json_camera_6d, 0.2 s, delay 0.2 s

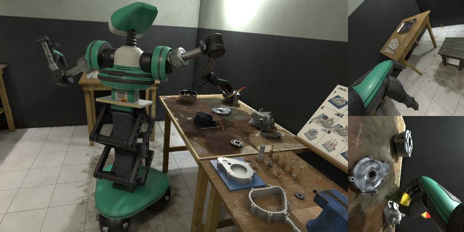R 369 -137 1484, 57 81 -10, 56 -30 77, 37, tips 15 20 124, 20 72 125, 4 72 126, -13 66 121, -28 68 109. L -867 -376 1649, -6 92 39, -27 37 -89, 96, tips 15 12 123, 21 -106 124, 4 -106 125, -13 -107 122, -28 -104 102. Base. Camera 581, 6 -92 -39
{"right": {"position": [0.369, -0.137, 1.484], "rotation": [-0.601, 0.496, 0.627, 0.559, -0.300, 0.773], "gripper": 0.037, "thumb": [0.015, 0.020, 0.124], "index": [0.020, 0.072, 0.125], "middle": [0.004, 0.072, 0.126], "ring": [-0.013, 0.066, 0.121], "little": [-0.028, 0.068, 0.109]}, "left": {"position": [-0.867, -0.376, 1.649], "rotation": [0.962, 0.157, -0.224, -0.267, 0.366, -0.891], "gripper": 0.096, "thumb": [0.015, 0.012, 0.123], "index": [0.021, -0.106, 0.124], "middle": [0.004, -0.106, 0.125], "ring": [-0.013, -0.107, 0.122], "little": [-0.028, -0.104, 0.102]}, "base": [0.000, 0.000, 0.000]}

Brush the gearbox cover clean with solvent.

{"right": {"position": [0.289, -0.178, 1.565], "rotation": [-0.626, 0.512, 0.588, 0.498, -0.319, 0.807], "gripper": 0.022, "thumb": [0.017, 0.058, 0.110], "index": [0.020, 0.048, 0.118], "middle": [0.004, 0.058, 0.120], "ring": [-0.013, 0.065, 0.121], "little": [-0.028, 0.067, 0.109]}, "left": {"position": [-0.867, -0.376, 1.650], "rotation": [0.962, 0.157, -0.224, -0.267, 0.366, -0.892], "gripper": 0.096, "thumb": [0.015, 0.012, 0.123], "index": [0.021, -0.106, 0.124], "middle": [0.004, -0.106, 0.125], "ring": [-0.013, -0.107, 0.122], "little": [-0.028, -0.104, 0.102]}, "base": [0.000, 0.000, 0.000]}
